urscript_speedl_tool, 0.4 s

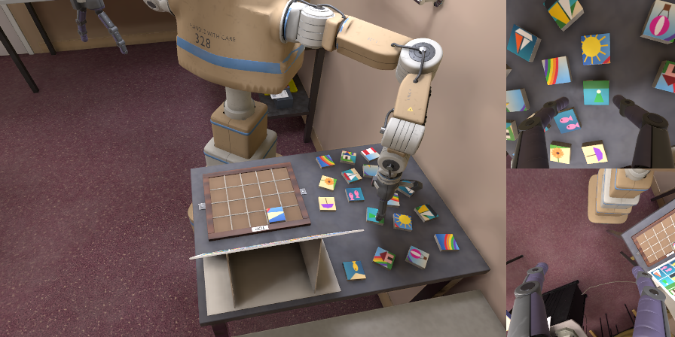R -415 426 835, 0 100 0, 88 0 -47, 126, tips 0 -74 146, 0 74 147. L 373 803 552, 14 99 6, -26 9 -96, 68, tips 0 42 146, 0 -42 147. Base. Camera 860, -1 75 66, 100 1 0

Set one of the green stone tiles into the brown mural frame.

speedl(in_tool([0.000, 0.000, 0.000, 0.00, 0.00, 0.00]), a=5) # right
rq_move(0) # right
set_thumb([0.000, 0.000, 0.000]) # right
set_index([0.000, 0.000, 0.000]) # right
speedl(in_tool([0.243, -0.062, 0.057, 0.04, 0.13, -0.93]), a=5) # left
rq_move(117) # left
set_thumb([0.000, 0.000, 0.000]) # left
set_index([0.000, 0.000, 0.000]) # left
set_base([0.000, 0.000, 0.000])
